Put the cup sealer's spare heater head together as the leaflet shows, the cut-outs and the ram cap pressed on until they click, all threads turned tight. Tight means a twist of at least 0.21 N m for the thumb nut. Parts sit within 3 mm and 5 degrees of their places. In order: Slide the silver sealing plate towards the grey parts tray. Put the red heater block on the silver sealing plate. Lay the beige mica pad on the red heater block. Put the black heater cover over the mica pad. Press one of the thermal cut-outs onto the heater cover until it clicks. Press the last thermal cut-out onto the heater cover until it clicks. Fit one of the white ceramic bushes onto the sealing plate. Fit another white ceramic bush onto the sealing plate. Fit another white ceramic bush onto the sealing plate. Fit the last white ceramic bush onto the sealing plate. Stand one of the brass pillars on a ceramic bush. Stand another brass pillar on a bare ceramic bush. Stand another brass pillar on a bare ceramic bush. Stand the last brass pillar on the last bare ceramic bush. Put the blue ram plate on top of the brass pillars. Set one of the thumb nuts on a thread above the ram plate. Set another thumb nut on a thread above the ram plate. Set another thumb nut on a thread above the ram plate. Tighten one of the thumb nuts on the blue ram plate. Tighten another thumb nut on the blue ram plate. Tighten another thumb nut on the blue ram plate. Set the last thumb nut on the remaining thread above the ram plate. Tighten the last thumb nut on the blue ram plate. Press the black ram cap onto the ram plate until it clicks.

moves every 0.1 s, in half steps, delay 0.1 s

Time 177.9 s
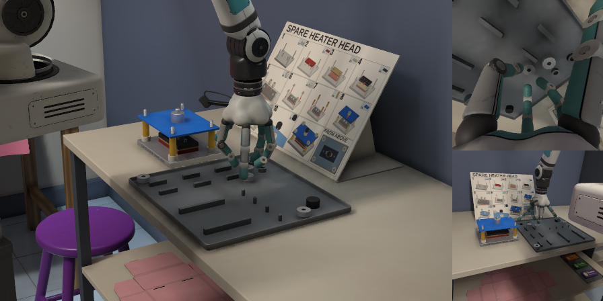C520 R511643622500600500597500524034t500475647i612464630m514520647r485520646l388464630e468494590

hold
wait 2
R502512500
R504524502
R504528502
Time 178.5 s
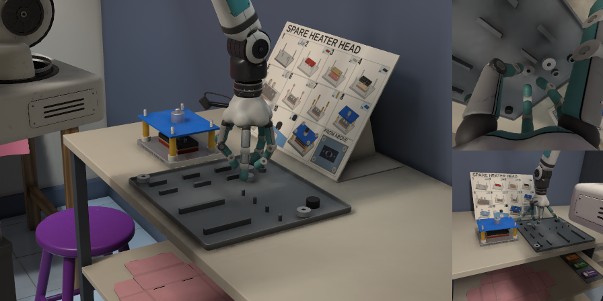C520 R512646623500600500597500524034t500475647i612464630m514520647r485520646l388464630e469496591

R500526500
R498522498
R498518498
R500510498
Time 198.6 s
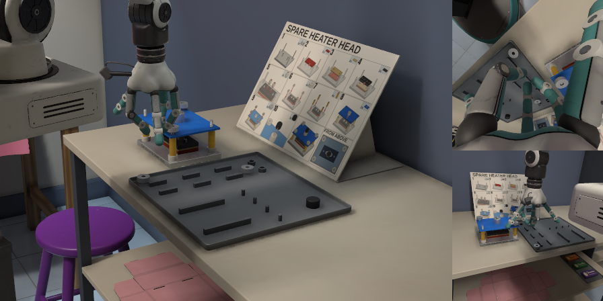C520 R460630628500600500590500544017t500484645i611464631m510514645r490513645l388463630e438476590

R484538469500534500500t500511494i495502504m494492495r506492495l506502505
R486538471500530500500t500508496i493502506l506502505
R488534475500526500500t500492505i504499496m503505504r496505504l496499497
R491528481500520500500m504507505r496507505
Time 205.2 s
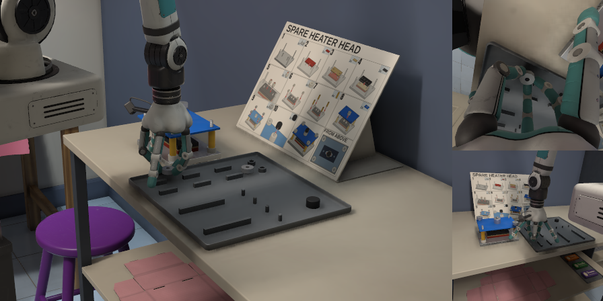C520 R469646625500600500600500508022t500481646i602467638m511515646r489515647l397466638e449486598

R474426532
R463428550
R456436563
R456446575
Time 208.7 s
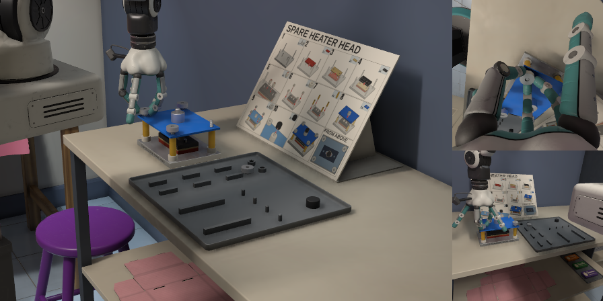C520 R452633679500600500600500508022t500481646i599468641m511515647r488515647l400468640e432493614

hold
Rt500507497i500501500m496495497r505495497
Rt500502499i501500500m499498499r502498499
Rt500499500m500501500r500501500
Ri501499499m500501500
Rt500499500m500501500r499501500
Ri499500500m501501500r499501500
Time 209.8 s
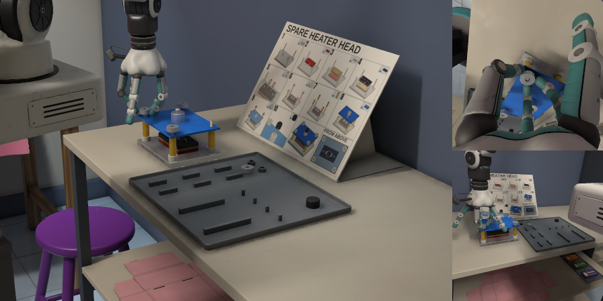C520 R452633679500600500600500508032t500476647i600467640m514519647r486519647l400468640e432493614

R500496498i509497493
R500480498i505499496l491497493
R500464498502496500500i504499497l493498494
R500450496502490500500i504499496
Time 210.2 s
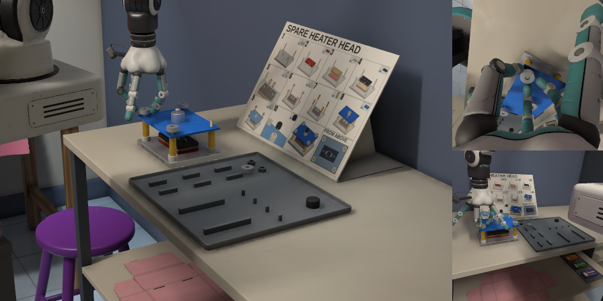C520 R452629679500600500600500509034t500475647i607465634m515520647r485520647l391465633e432491613

R498446496500484500500i505498495m500500499l496499496
R498458496498480500500
R498476496500480500500i504499496l497499497
R500488498500484500500l496499496
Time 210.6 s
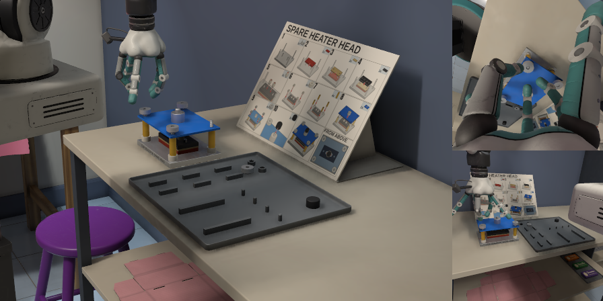C520 R451621679500600500597500522034t500475647i608465633m515520646r485520647l390464632e430487609

R500492498500488500500
hold
hold
hold
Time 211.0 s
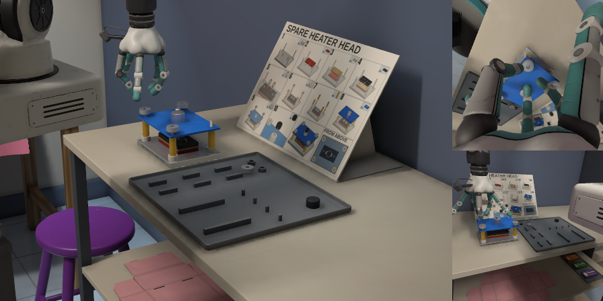C520 R451620679500600500596500528034t500475647i608465634m515520646r485520647l389464631e430486608

Rt500497501i503499497m502502501r499503500l498499498
Rt500481506i497501503m511515506r489515505l505501504
Rt500461506i488504508m525534506r476534505l515504510
Rt500450501i482506511m533545500r467545500l521507513
Rt500457495i482505509m528539495r472539495l519506510
Rt500472494
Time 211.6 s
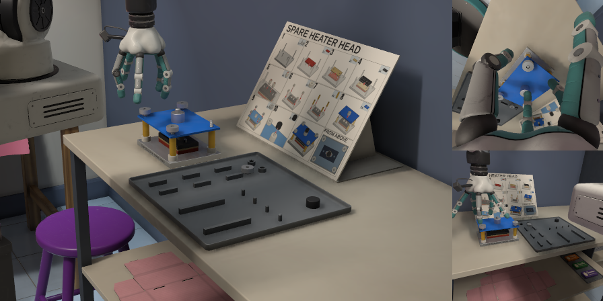C520 R451620679500600500596500528124t500431652i594470643m541557652r459557652l407470644e430486608

Rt500484496
Rt500492498i498501501
Rm501501499
Rt500500499
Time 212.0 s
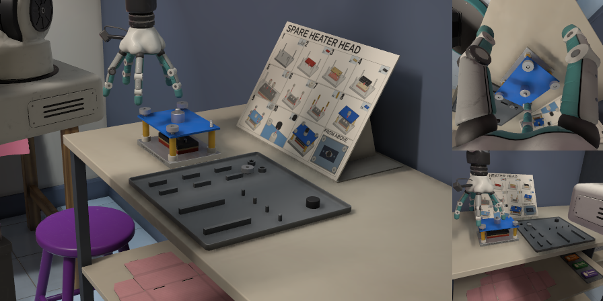C520 R451620679500600500596500528158t500409647i586472646m553573647r448572647l415472647e430486608

R500498496500488500500t500505500i496501500m498497500r502497500l503501500
R500498496500466500500t500509500i493502500m496495500r504495500l506502500
R500498498500442500500t500511501i491503500m494492500r505492500l509503500
R500498498500418500500t500511500i490503500m494492500r506492500l510503500
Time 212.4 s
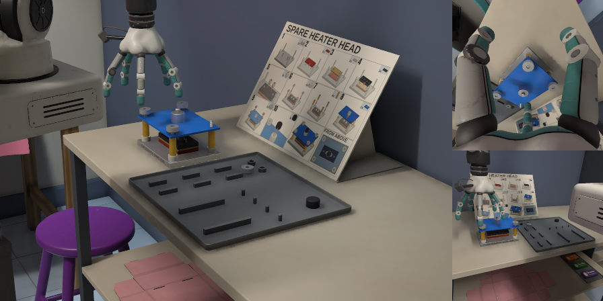C520 R451620679500600500590500543153t500415647i580474647m550568647r451568647l420474647e430486608

R500498498500406500500t500509500i490503500m494492500r506492500l510503500
R500498496500402500500i490503499m494492499r506492499l510503499
R500498496500400500500t500505499i490504499m494492499r506492499l510503499
R500498498500400500500t500505500i490504500m494492500r506492500l510504500
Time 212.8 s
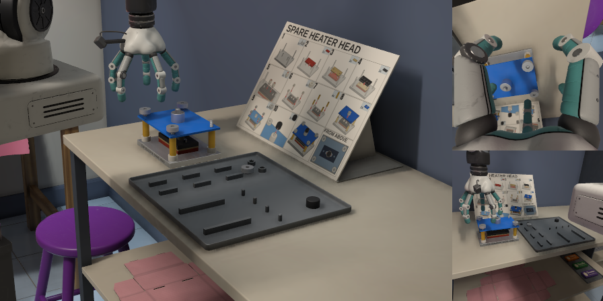C520 R451620679500600500541500591129t500426647i568478647m542558647r458558647l432478647e430486608

R500498498500400500500t500507500i489504500m494492500r506492500l510504500
R500498498500400500500t500508500i489503500m494491500r506491500l511504500
R500498496500402500500t500508500i489503500m493490500r507490500l511503500
R500496496500402500500t500508500i489503500m493490500r507490500l511503500
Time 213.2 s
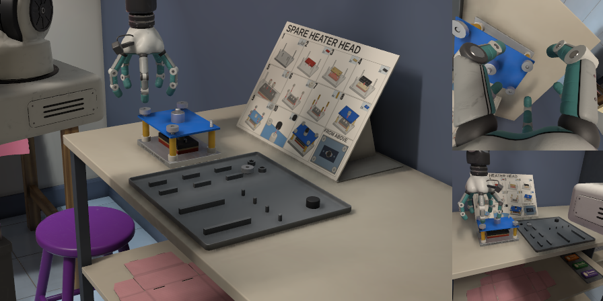C520 R451620679500600500469500595107t500435647i555482646m535548647r465548647l444482646e430486608

R500496498500400500500t500508500i489504500m493490500r507490500l511503500
R500498498500400500500t500508500i489504500m493490500r507491500l511504500
R498498498500400500500t500509500i489504500m493490500r507491500l511504500
R498498496500400500500t500510500i489504500m493490500r507490500l511504500
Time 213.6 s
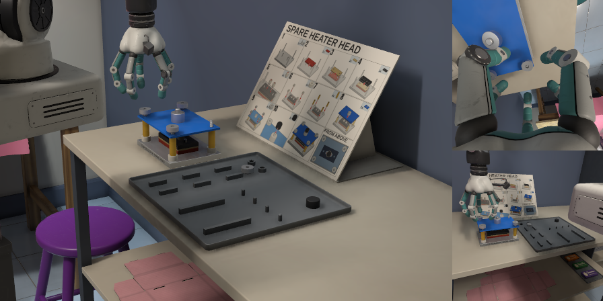C520 R451620679500600500413500549082t500445647i543486646m527537647r473537647l457486647e430486608

R500496496500418500500t500511500i489503500m493491500r507490500l511504500
R500496496502450500500t500511500i489503500m493491500r507490500l511504500
R500494498502470500500t500511500i490503500m494492500r506491500l510503500
R500496498500470500500t500511500i495502500m497495500r503495500l505501500
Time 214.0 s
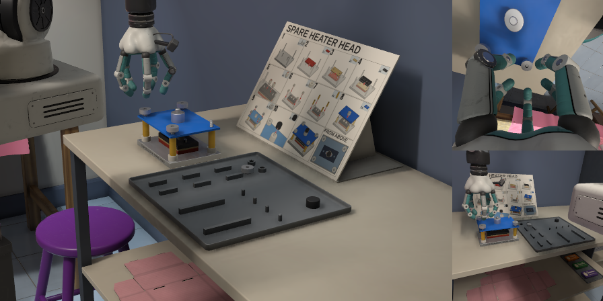C520 R451620679500600500400500500054t500458647i530490647m519526647r481526647l470491647e430486608

R500496498500466500500t500511500i496501500m497496500r502497500l504501500
R500498498500464500500t500511500
R500498496500462500500t500505498i490503496m494492496r506492496l510503496
R500500496500460500500t500501500i499500500m500500499r501499500l501500500
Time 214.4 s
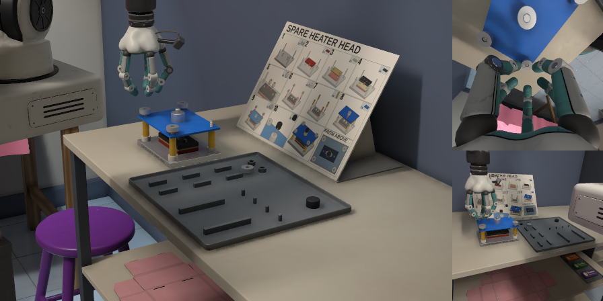C520 R451620679500600500403500475038t500472647i525492647m515521647r484522647l475492647e430486608

R500500498500462500500t500501500i501500500m500501500r501500500l501500500
R500500498500462500500t500507498i494502497m496495497r504495497l506502497
R500500498500462500500t500501500i502500501m501502501r499502501l498499501
R500502496500462500500t500500501l497499501
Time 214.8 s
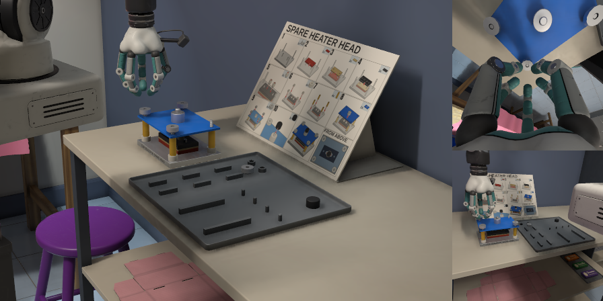C520 R451620679500600500415500448028t500476645i520493644m512517644r488517645l480493644e430486609

R500502496502462500500
R500502496502460500500i503499501
R500502498500462500500r499501500
R500504498500466500500
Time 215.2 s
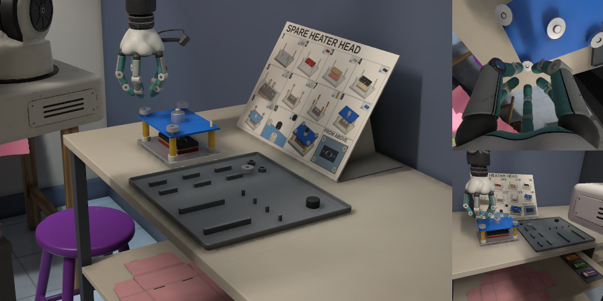C520 R451621679500600500434500425036t500474647i524492647m515521646r485521647l476492646e430487609

R500504498500474500500
R500506496500482500500
R500504496500488500500
hold
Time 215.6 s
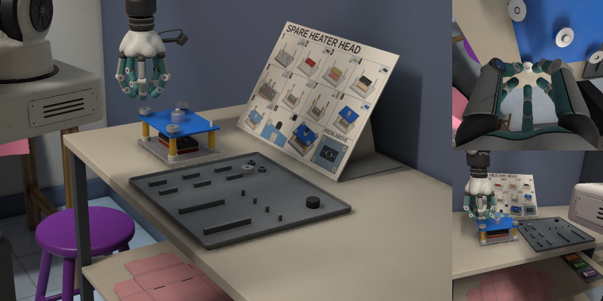C520 R451623679500600500448500415036t500474647i525492647m515521646r485521647l476492646e431488610

hold
hold
hold
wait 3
R502514498
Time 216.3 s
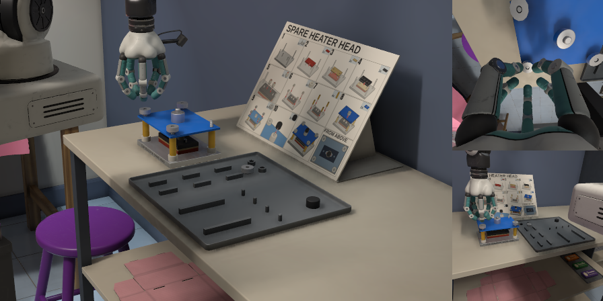C520 R451623679500600500449500414036t500474647i525492647m515521646r485521647l476492646e431488610

R502530498
R502534498
R502528498
R500522498
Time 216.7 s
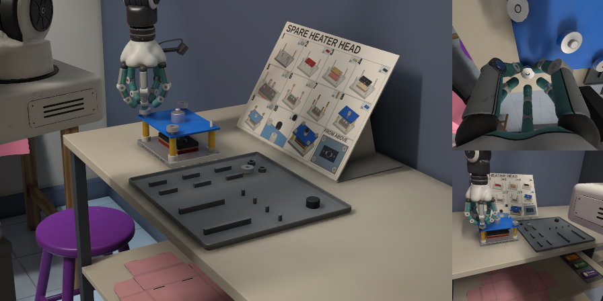C520 R452629679500600500449500414036t500474647i525492647m515521646r485521647l476492646e432491613

R500520496
R500512498
hold
hold
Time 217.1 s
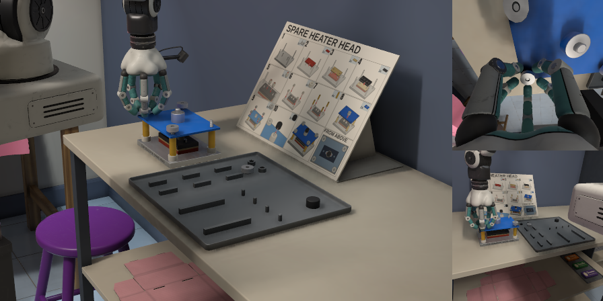C520 R452633679500600500449500414036t500474647i525492647m515521646r485521647l476492646e432493614

hold
R500498496500502500500t500504500i496501500m499498500r502497500l503501500
R500498496500506500500t500506500i493502500m497495500r504494500l506502500
R500498498500524500500t500506500i495502500m495492500r506492500l509503500
R500498498502546500500t500506500i495502500m497496500r503495500l505502500
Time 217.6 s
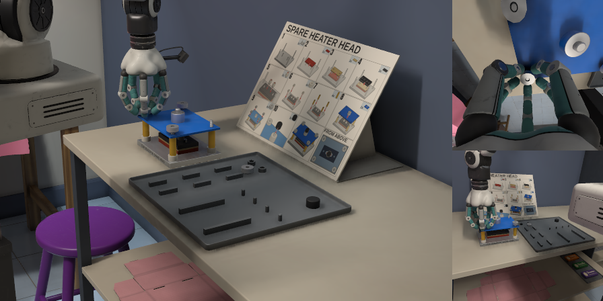C520 R452633679500600500442500418026t500479647i520493647m513517647r488517647l480493647e432493614

R500498498502574500500t500505500m497496500l501500500
R500498496500596500500t500503498i495502497m497497497r503496497l504501497
R500498496500606500500t500506496i490503494m493492495r506490494l511503494
R500498498500608500500t500510493i485505491m490488491r510486490l517505491
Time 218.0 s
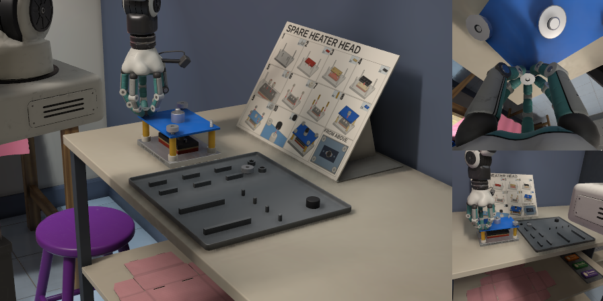C520 R452633679500600500405500470022t500481647i519494647m512515646r489516647l481494646e432493614

R500496498500608500500t500511494
R500496498500608500500
R500496496502608500500t500510495i485505492r509487492l515503492
R498496496502608500500
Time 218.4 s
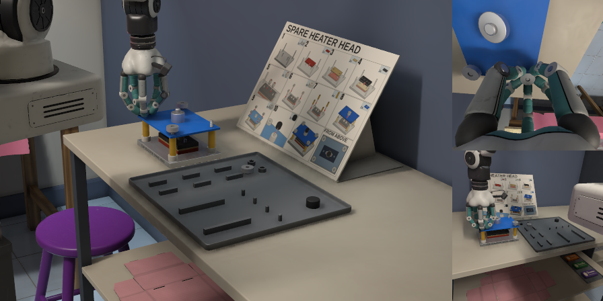C520 R452633679500600500412500548021t500482646i519494646m512515646r489515646l482495646e432493614

R498496496500608502500
R500496496500608502500
R500496496500608500500
R498496496500608500500
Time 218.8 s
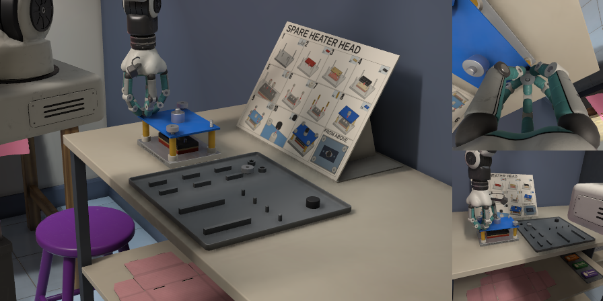C520 R452633679500600500473500596021t500482646i518494646m511515646r489515647l482495646e432493614

R498496498500608500500
R498496498500608500500
R498496496500608500500
R498496496502608502500
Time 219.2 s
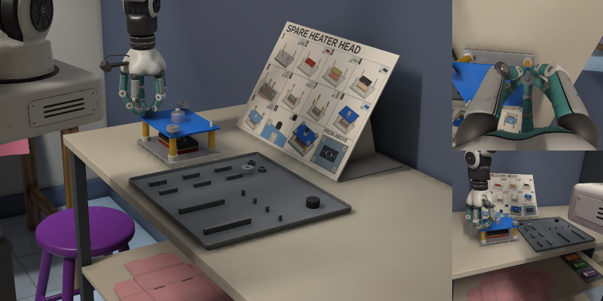C520 R452633679501600500550500586021t500482646i518494646m511515646r489515647l482495646e432493614

R498496496502608502500
R498496496500608500500
R498496498500608500500i485504492m490489492r510487491l516502492
R498496498500608500500
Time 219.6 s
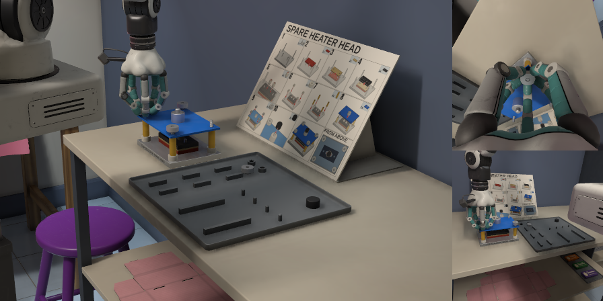C520 R452633679500600500597500524021t500482646i518495646m511515646r489515647l482495646e432493614

R498496496500610500500
R498496496502608500500
R498496496502608500500
R498494496500608502500
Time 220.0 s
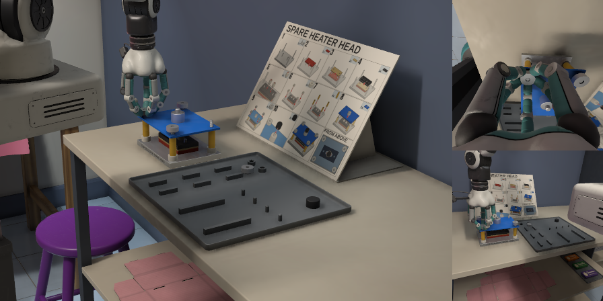C520 R452633679501600500585500447021t500482646i519494646m512515646r489515647l482495646e432493614

R498496498500608502500
R498496498500608500500
R498494496500608500500
R498496496500602500500m489490493
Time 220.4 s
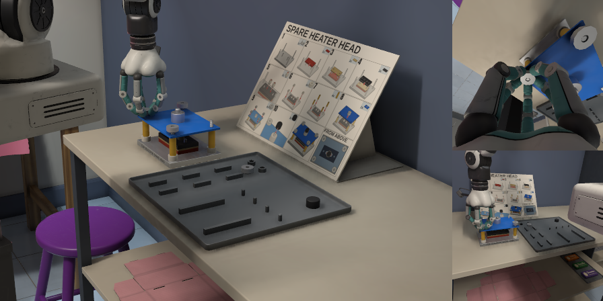C520 R452633679500600500521500402021t500482646i519494647m512515646r490515646l482495646e432493614

R498496496500564500500
R498494496500524500500
hold
hold
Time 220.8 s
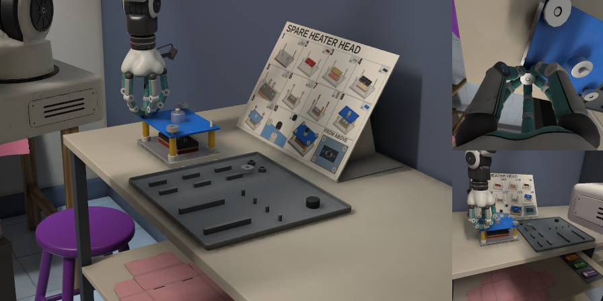C520 R452633679500600500492500400021t500481646i519494647m512515646r490515646l482495646e432493614

R498496496500496500500t500508496i488503494m491493494r507491494l512502494
R498496496500492500500t500503499i496501498m497497498r502497498l504501498
R498496496500474500500t500499500i501500500m501500500r500501500l499500500
R498496498500452500500
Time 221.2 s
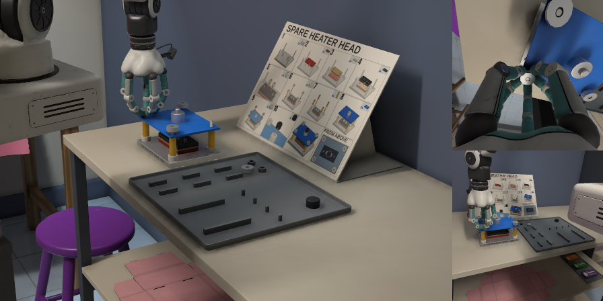C520 R451633679500600500500500400023t500480647i520494647m512515647r489516647l481494647e432493614

R498496498500424500500m500501500r500501500l499500500
R500496498500402500500t500499500i500499500m500501500l499500500
R500498498500394500500t500497499i501498499m501502499r498502499l497499500
R500498496500392500500t500495499i504498499m503503499r497505499l495498500
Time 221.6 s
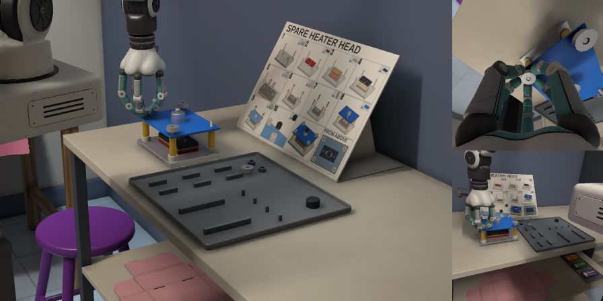C520 R451633679500600500561500421027t500479647i521493647m513518647r488517647l480494646e432493614

R500498498500392500500t500496500i503499500m503503499
R500498498500392500500m502503500r498503500
R500498496500392502500m500501500
R500498496500392502500
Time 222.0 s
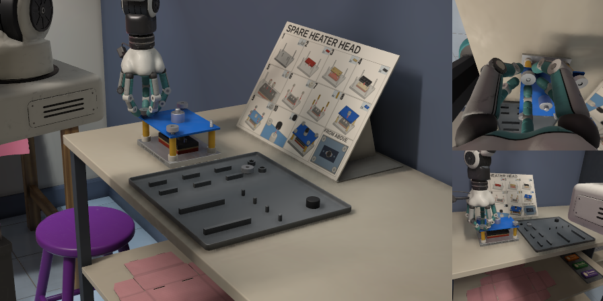C520 R451633679500600500599500489035t500474647i524492647m515521646r485521646l476492647e432493614

R500498498500392500500
R500498498500392500500
R500498498500392500500m500500501
R500496496500392500500
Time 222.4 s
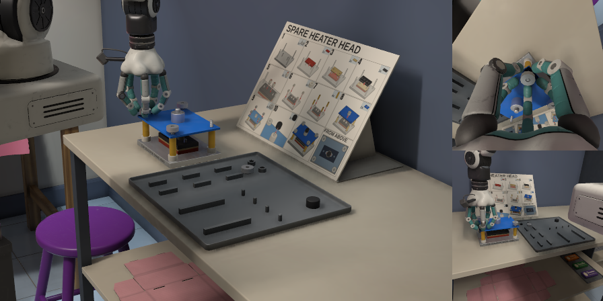C520 R451633679500600500577500564035t500474647i524492647m515521646r485521646l476492647e432493614

R500496496500392500500
R500498498500392500500
R500498498500392500500
R500498498500390500500
